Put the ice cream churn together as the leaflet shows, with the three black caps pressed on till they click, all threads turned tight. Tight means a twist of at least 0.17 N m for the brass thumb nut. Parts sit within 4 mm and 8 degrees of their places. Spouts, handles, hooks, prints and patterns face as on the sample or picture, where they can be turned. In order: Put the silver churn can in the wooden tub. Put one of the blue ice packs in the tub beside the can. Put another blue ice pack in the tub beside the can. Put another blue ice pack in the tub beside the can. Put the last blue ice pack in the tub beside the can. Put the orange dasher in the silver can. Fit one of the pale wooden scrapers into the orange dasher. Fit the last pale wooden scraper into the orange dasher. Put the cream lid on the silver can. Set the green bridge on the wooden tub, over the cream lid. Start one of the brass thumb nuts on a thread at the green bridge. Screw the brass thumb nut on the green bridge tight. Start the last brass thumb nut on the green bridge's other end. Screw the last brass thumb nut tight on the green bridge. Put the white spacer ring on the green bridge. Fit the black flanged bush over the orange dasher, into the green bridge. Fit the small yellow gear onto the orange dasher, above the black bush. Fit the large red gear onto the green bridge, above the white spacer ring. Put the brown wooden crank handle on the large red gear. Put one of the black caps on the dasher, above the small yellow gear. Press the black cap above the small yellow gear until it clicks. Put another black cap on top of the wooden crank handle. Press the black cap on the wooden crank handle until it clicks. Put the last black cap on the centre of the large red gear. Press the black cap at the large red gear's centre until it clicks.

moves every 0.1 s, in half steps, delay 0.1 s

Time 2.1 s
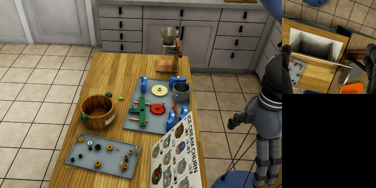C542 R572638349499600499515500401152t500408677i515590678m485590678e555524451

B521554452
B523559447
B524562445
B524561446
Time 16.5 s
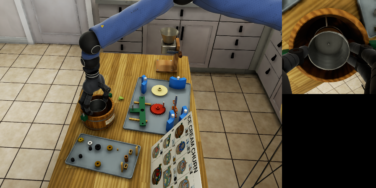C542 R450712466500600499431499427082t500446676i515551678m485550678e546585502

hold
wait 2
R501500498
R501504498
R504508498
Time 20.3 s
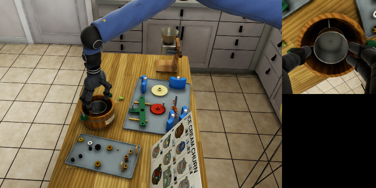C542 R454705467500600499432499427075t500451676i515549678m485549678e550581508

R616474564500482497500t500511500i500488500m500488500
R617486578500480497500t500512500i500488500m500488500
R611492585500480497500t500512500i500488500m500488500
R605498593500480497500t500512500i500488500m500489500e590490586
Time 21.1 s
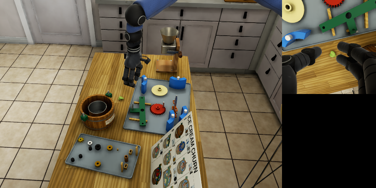C542 R497700501500600500455500411032t500473676i515527678m485528678e587572546

R552520596501490498500t500500501i500498501m500499501e560514540
R531524568t500503499i500498499m500497499e535516524
R513522537500498500500t500509497i500493498m500492498e512518510
R505514512t500499501i500500501m500499501e499514502
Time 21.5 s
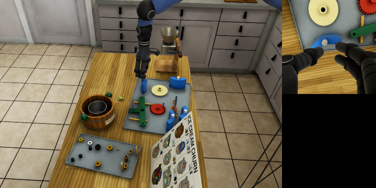C542 R508704522500600500462500407023t500477676i515522678m485524678e601573555

Ri500501501
R503496497m500503502
Rt500497501
R503498497i500501500
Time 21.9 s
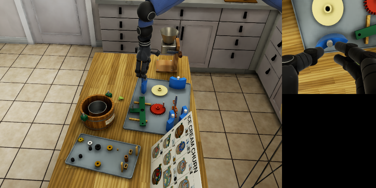C542 R508706524500600500463500407022t500477676i515522678m485522678e601574556

R504506495500502500500
R504516495500504500500
R504520495
R503520497
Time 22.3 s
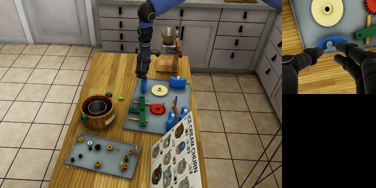C542 R509708524500600500461500408023t500476677i515522678m485522678e601576556

R501516496
R501512496e494524500
hold
hold
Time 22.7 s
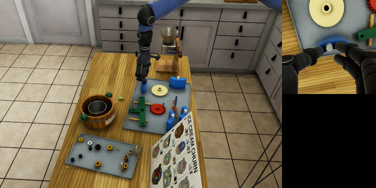C542 R508712523500600500461500408023t500476677i515522678m485522678e600579556

hold
Rt500504500i500496500m500495500
Rt500505500i500495500m500494500
hold
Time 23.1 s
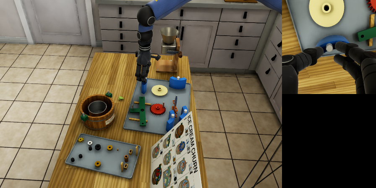C542 R508712523500600500461501408020t500478677i515521678m485520678e600579556

R503500497t500505500i500495500m500494500
Rt500505500i500495500m500494500
Ri500495500m500494499
Rt500504500i500500499m500494499
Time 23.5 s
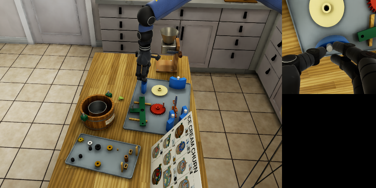C542 R509712523500600500461500408009t500483676i515516678m485513679e600579556

Rt500499500i500501500m500494500
Rt500504499i500496499m500497499
Rt500511495i500488496m500493496
Rt500519492i500483494m500489494
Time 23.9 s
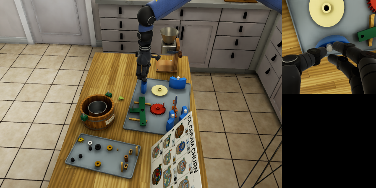C542 R509712523500600500461500408004t500485676i515516678m485508678e600579556

Rt500519490i500483493m500489494
R503496497t500518491i500483493
R502482494i500482493
R500466487t500517492m500495498
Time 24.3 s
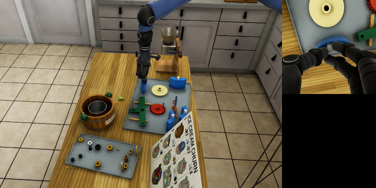C542 R509712523500600500461500408000t500488675i515515678m485500673e601579557

R494446464
R486436436501496498500
R471434407501490498500e450466463
R457440393500488497500i500480492e430466449
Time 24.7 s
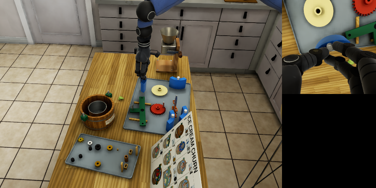C542 R506702514500600500463500407000t500489675i515516678m485500673e599575555

R444446390500488497500e418474439
R433450394500486497500e415474431
R425454400500486497500
R418456405500486497500
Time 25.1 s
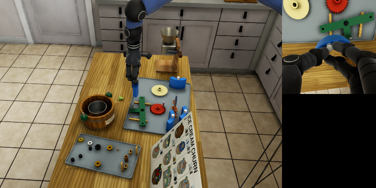C542 R494691492502600501472501404000t500489675i515516678m485500673e583568543

R410462411501486498500
R404468419500486500500e412490403
R403480435500490500500
R413492451500494500500
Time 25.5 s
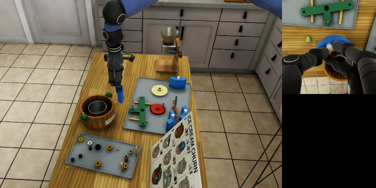C542 R474684474504600501482501402000t500489675i515516678m485500673e565564524

R439508470
R466516484
R488512495
hold
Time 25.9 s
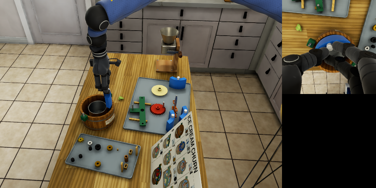C542 R462687469505600501483501401000t500489675i515516678m485500673e554566510

R504496498500500503500
R503496497t500515493i500479491
R500500497
R498508499496506499500
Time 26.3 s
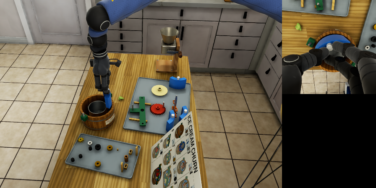C542 R462687469503600501483501401000t500489675i515516678m485500673e554567510

R499520502493510499500
R502534504493508499500
R504542501
R505544497e490528494
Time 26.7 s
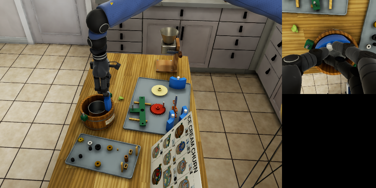C542 R461693470504600496478497402000t500489675i515515678m485500673e554571512

R507540495
R505532497
R504524498
hold
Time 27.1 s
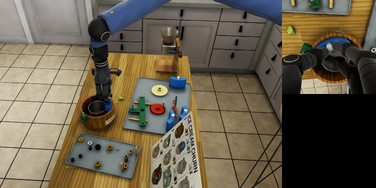C542 R462701469504600496478497402000t500489675i515515678m485500673e553576512

R501502498
hold
R503496497501500498500
hold
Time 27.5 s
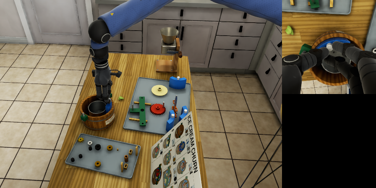C542 R462703470504600496478497402000t500489675i515515678m485500673e553577512

hold
hold
R501502498
R501506498501500498500
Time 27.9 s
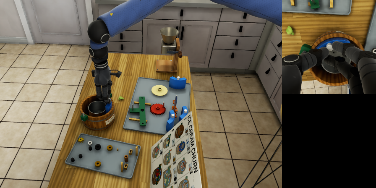C542 R462703469505600497478498402000t500489675i515515678m485500673e553577512

R500508497
R500508494501500496500
R501508496i500478490
R501508496
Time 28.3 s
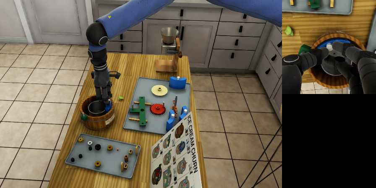C542 R462705469507600497479499402000t500489675i515515678m485500673e551578510

R501508498501500498500
R501508498
R500508497501500498500
R501508498
